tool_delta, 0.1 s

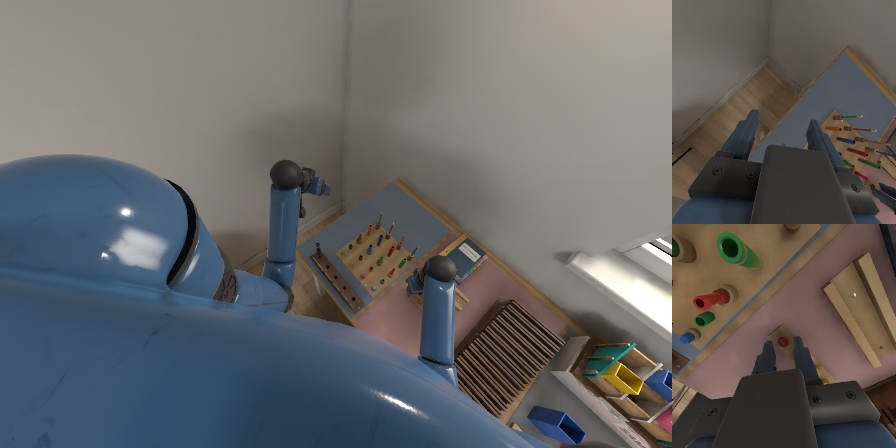R 276 794 205, 0 100 0, 99 0 15, 28. L -65 590 495, 24 83 51, 95 -9 -31, 70. Base. Camera 1595, 0 86 52, 100 0 0

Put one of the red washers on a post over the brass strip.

R500500502500500500500 L500500500 B500500500
